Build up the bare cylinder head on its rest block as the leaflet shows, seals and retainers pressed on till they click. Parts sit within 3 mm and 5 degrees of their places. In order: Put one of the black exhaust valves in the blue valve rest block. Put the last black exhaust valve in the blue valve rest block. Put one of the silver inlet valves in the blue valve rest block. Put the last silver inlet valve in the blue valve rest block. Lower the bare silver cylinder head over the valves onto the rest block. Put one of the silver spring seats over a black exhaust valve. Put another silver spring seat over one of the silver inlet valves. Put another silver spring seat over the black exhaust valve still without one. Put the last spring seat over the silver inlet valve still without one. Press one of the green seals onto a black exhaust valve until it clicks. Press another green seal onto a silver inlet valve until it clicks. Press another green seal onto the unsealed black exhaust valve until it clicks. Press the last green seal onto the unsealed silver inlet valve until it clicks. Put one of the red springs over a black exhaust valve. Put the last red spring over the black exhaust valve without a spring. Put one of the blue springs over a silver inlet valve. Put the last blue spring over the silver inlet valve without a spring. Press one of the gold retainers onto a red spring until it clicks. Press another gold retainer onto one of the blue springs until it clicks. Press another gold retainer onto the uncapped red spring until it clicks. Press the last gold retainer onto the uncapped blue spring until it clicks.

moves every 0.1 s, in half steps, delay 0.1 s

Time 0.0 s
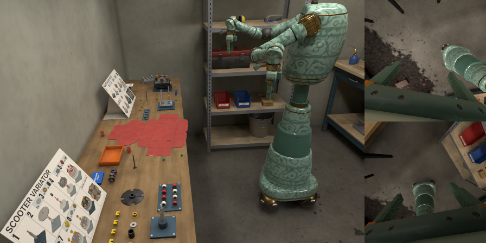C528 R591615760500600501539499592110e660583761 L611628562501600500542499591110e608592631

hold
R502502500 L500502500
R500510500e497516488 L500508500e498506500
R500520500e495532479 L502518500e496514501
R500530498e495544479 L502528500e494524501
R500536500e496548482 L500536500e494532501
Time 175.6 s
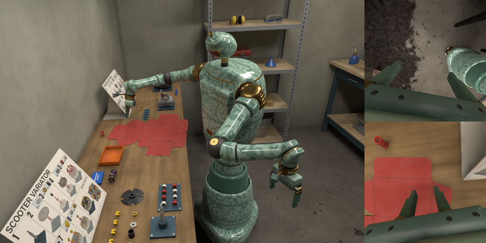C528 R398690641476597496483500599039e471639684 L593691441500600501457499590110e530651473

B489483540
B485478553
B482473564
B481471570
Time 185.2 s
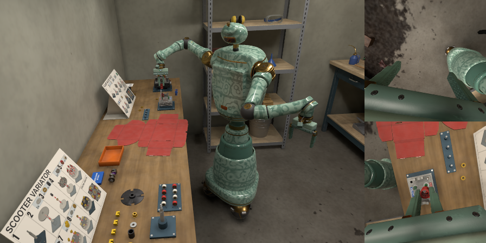C528 R455664717501596473400500496020e506597779 L651691539500600501440499580110e584651559

R503534500
R501556502
R500566500
R502560499
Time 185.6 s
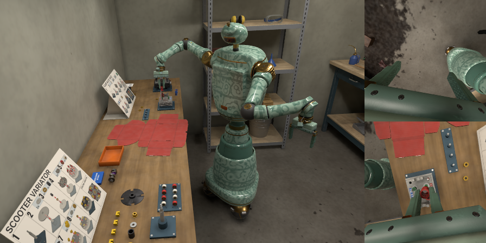C528 R455673717501596473400500496020e504600779 L651691539500600501440499580110e584651559

R503544500
R503522500
hold
R500500500
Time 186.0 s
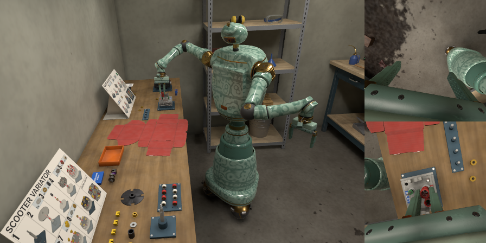C528 R455681716501596473400500496020e503602778 L651691539500600501440499580110e584651559

hold
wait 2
R500506500
R500514500
R502518499
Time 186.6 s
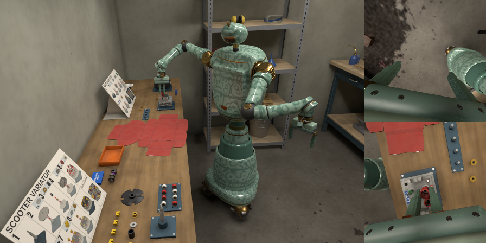C528 R455681716501596474400500496020e503603778 L651691539500600501440499580110e584651559

R501520502
R501520502
R500518500
R500512500
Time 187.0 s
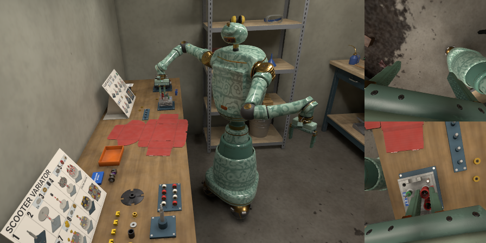C528 R455686716501596473400500496020e502604778 L651691539500600501440499580110e584651559

hold
hold
R501500502500500500510
R501500502500500500506
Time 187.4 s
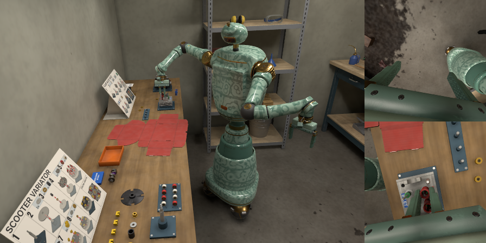C528 R455687716501596473400500496020e501605778 L651691539500600501440499580110e584651559

hold
hold
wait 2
R500480500
R500456500
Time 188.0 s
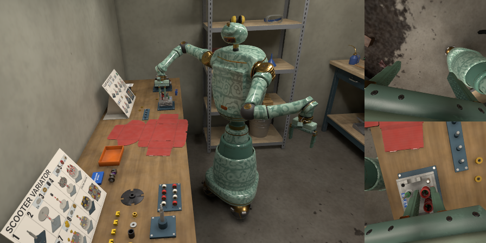C528 R455687716501596473400500496026e502605778 L651691539500600501440499580110e584651559

R501428502
R504412507
R514436541504500499500
R526470578508500501512
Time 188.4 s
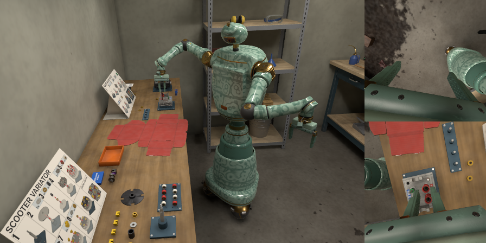C528 R455672718501596474400499496026e507596779 L651691539500600501440499580110e584651559

R533494602510500499500
R537504606510500499500e565462517
R535520605511500501500
R533532602511500501500
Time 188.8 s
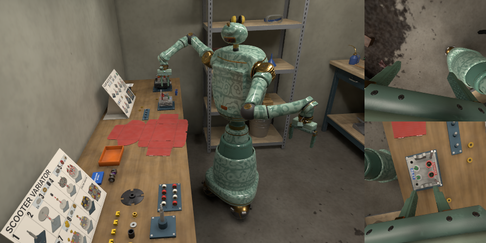C528 R461670735501598479400500496038e518588782 L651691539500600501440499580110e584651559

R531538600511500501500
R533542602511500501500
R533542599511500501500
R531542600513500499500
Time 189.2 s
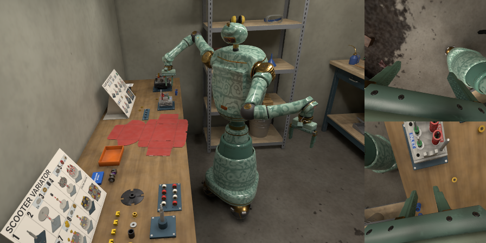C528 R468678756500599486400499496038e527586784 L651691539500600501440499580110e584651558

R531540600511500498500
R533540599510500499500
R531540597511500501500
R530538593511500501500
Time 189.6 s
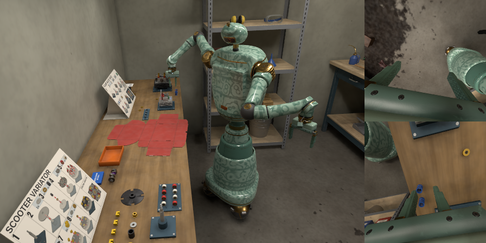C528 R476688780500600494400500496038e533588787 L651691539500600501440499580110e584651558

R523530573508500501500
R516520552506500500500
R510510526
R504502507503500500500
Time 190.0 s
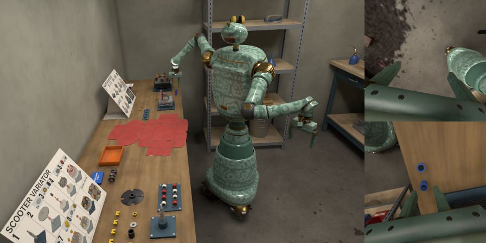C528 R480693793500600499400500496038e534591788 L651691540500600501440499580110e584651558

hold
hold
hold
hold
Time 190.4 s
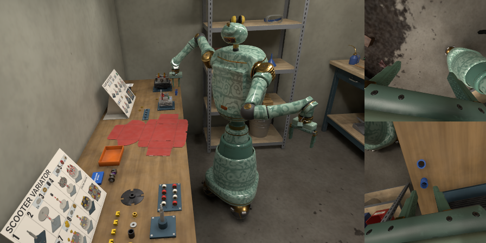C528 R481694794500600500400500496038e534591788 L651691539500600501440499580110e584651558

hold
R499500498
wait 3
R503512495500500500497
R505526490
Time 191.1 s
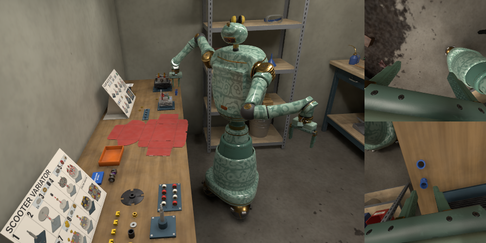C528 R481694794500600500400500496038e534591788 L651691539500600501440499580110e584651558

R503534492
R502534496e488522505
R502532499
R500528500
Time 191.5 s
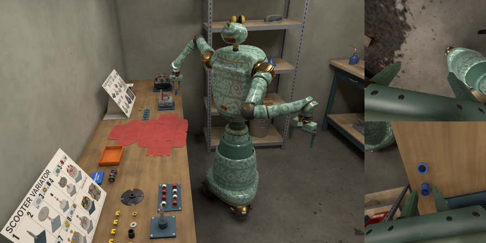C528 R481702792500600500400500496035e531595789 L651691539500600501440499580110e584651558

R500516500
hold
hold
R503500500500500500466
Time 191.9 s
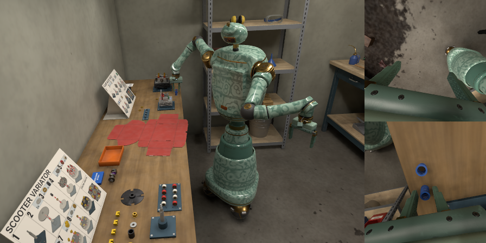C528 R481704792500600500400500496035e530596789 L651691539500600501440499580110e584651559

R501500502
hold
hold
hold
hold
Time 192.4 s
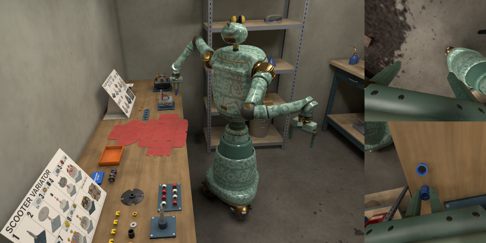C528 R481704792500600500400500496020e530596789 L651691539500600501440499580110e584651559

R500480494
R498458486
R493438464
R489430438
R484434418
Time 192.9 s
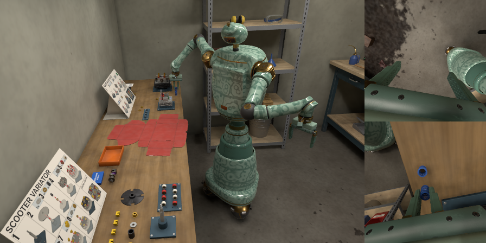C528 R480695787500600501400500496020e533589787 L651691540500600501440499580110e584651559

R482442407
R480446401497500500500
R482450399
R482452399
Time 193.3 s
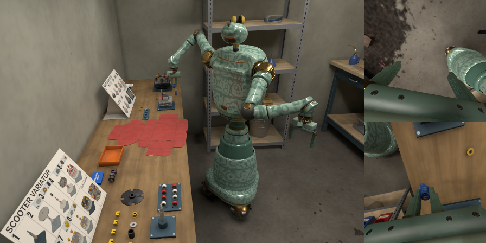C528 R476682768500600501400500496020e530581783 L651691539500600501440499580110e584651559

R480452401e470490487
R480452398499500498500e464496486
R482456399
R480462398
